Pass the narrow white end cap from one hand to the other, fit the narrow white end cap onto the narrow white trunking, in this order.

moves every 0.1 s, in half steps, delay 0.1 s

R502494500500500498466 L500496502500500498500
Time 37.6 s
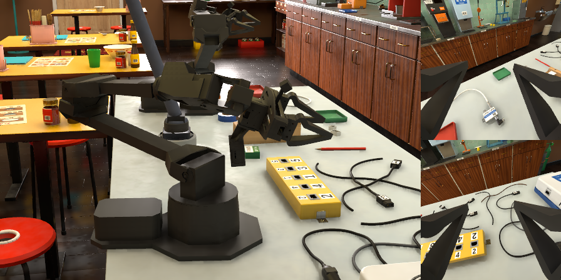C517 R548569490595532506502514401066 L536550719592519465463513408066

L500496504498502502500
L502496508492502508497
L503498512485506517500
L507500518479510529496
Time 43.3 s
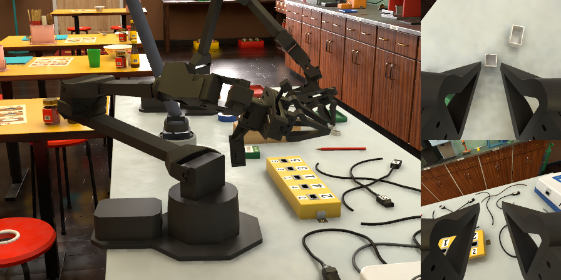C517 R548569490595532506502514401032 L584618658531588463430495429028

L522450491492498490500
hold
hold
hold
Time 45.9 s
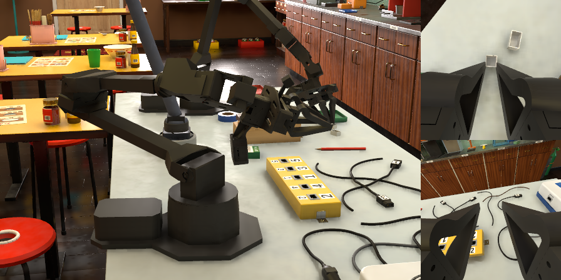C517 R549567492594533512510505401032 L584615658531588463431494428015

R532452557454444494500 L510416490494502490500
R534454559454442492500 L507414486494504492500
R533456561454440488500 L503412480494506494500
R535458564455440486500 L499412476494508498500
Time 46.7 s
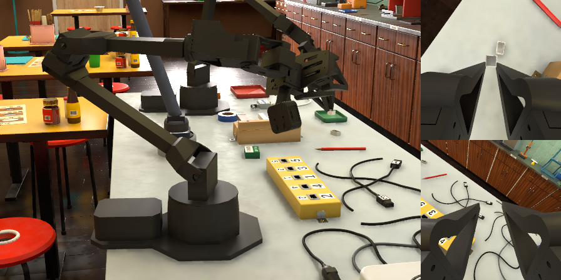C517 R558556510579539547561458433032 L582604655525589461428490432015

R526468585461438474500 L468444443491524518500
R526470589463438472500 L463454440491526522500
R522472591465438470500 L459464440491528526500
R518476593467438471500 L457468440493528526500
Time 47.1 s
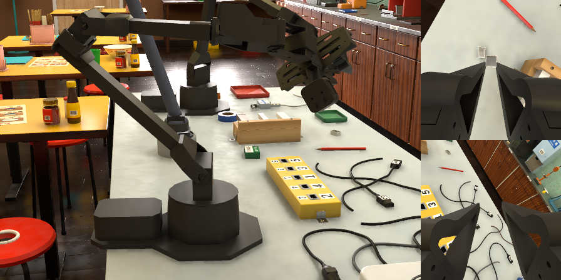C517 R562552522566542562571438467032 L577597648511590457422481441015

R514480597469438469500 L454464442491530526500
R510486601471438467500 L454460444491530524500
R506488604471436465500 L454456446489530522500
R501492606474436463500 L452454448489530522500
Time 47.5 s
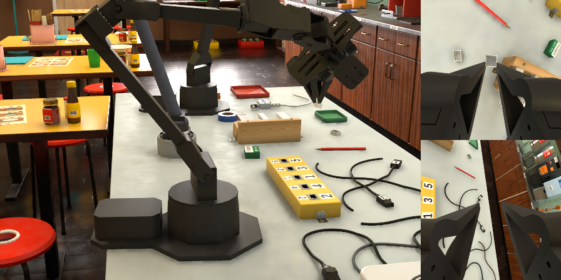C517 R564550536550545573565424502032 L569594640491588454418467453015

R497494608478436463500 L452454452487532521500
R493496612480436461500 L452456454487532521500
R489500616482436461500 L454458458485532519500
R485504617484436461500 L456460458485532519500
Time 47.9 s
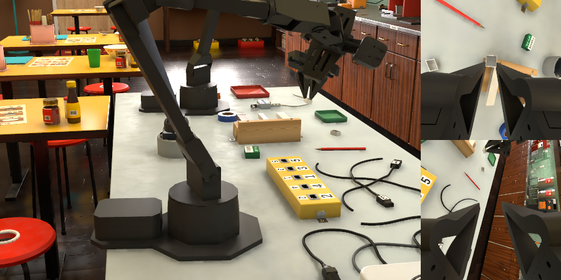C517 R564551551533548581543416533032 L562589634472584453416455469015

R479510619486436459500 L456464462485534519500
R473514621488434459500 L453464464485534519500
R463518623492434460500 L453464466483534519500
R455522622494434460500 L453462468483532519500
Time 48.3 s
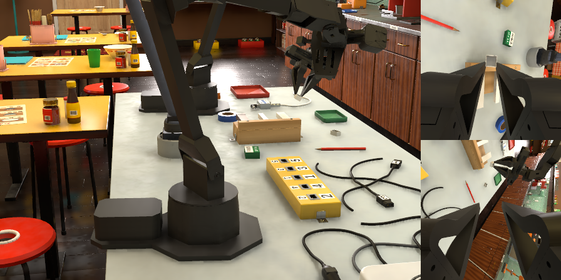C517 R561553569515551585510414550032 L555585629455577454418444486015

R443524626496434460500 L453462470483532517500
R433524627498434460500 L451462472483532517500
R423528625500434460500 L451462474481532517500
R419532619502436460500 L455462478481532517500
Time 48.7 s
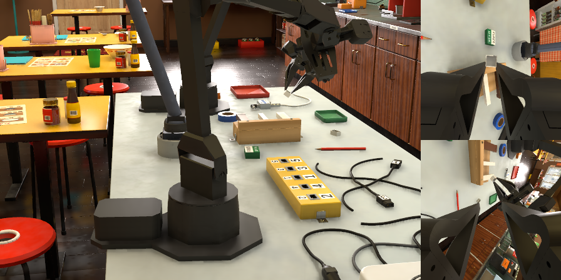C517 R554558587496554584474418551032 L547581625440568458424435504015

R423534611504444464500 L461464480483528515500
R432532603505452470500 L467464485485526513500
R450528588505466478500 L473468487486520509500
R465524571505478484500 L478472489488518507500
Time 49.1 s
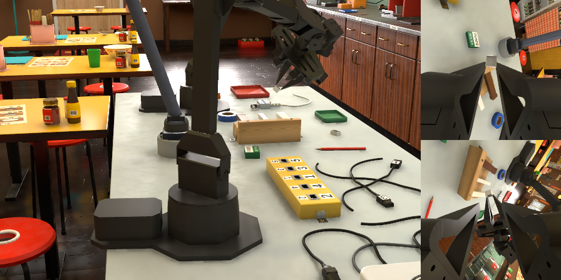C517 R542565604481556580444426538032 L541578623428559463432429519015

R482514551 L484476491490514506500
R490506536 L490480494492510504500
R497496524 L494482494
hold
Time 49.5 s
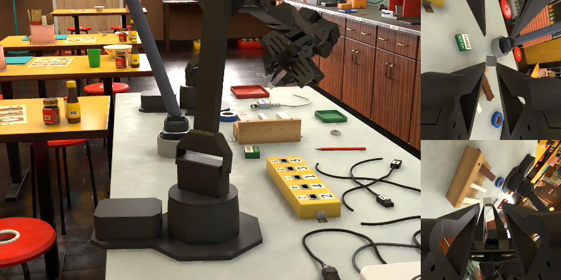C517 R537570612476557578437430532032 L538576622423555467437428527015

hold
hold
R500492508
R498500508504500498500
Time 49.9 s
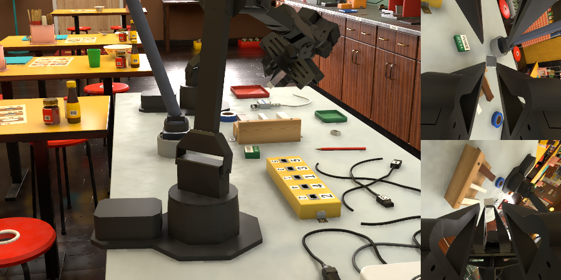C517 R537571613476557578437430532032 L538575622423554467437427528015

R495508512
R495514516506500500497
R497512522508500498500
R501506526510500498497
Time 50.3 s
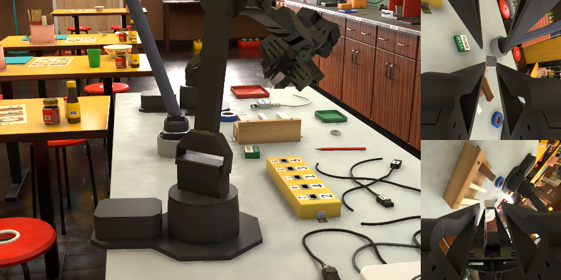C517 R537573615476556579436430531029 L538575622423554467437427528015

R501502526
R499498522
R499492520
R499488516
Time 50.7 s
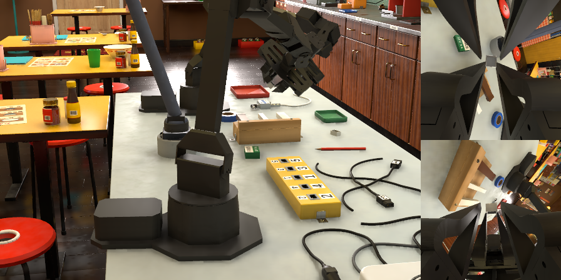C517 R537575617476555580436429529028 L538575622423554467437427528015

hold
hold
hold
R502484508504500496472
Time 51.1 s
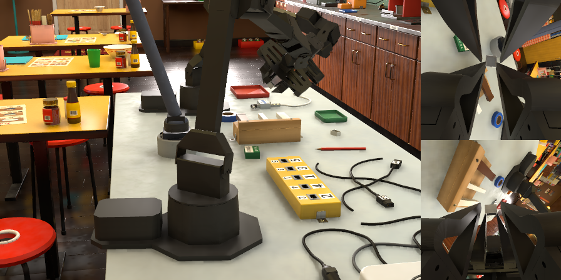C517 R537576618476555580436429529028 L538575622423554467437427528015

hold
hold
hold
hold
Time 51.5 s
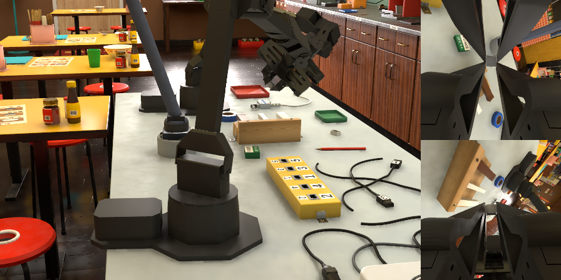C517 R537576618476555580436429529015 L538575622423554467437427528015

hold
hold
hold
L498488496496502500517
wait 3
L500486496
